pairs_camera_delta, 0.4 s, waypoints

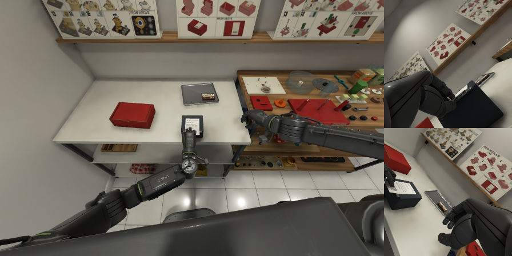R 238 -20 600, -13 33 94, -39 -89 26, 17, tips 12 25 104, 18 54 105, 3 54 105, -11 55 103, -23 57 92. L 1 28 694, 1 -25 97, 0 97 25, 0, tips 13 -33 104, 18 -45 106, 3 -46 105, -11 -43 102, -23 -42 92. Base. Head -8 54. Camera 1443, 0 -59 -81

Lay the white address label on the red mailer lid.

R: position x=+0 y=+0 z=+0 rotation rx=-0.1 ry=+0.1 rz=+0.0 thumb thumb_x=+0 thumb_y=-1 thumb_z=-1 index index_x=+0 index_y=+0 index_z=+0 middle middle_x=+0 middle_y=+0 middle_z=+0 ring ring_x=+0 ring_y=+0 ring_z=+0 little little_x=+0 little_y=-1 little_z=+0 | L: position x=+0 y=-13 z=-46 rotation rx=-0.2 ry=+0.1 rz=+0.0 thumb thumb_x=+1 thumb_y=-8 thumb_z=-3 index index_x=-1 index_y=+8 index_z=-3 middle middle_x=+0 middle_y=+4 middle_z=-2 ring ring_x=+0 ring_y=+2 ring_z=+0 little little_x=+0 little_y=+1 little_z=+0 | base forward=+0 left=+0 turn_left=+0.0 | head pan=+0.1 tilt=+0.0
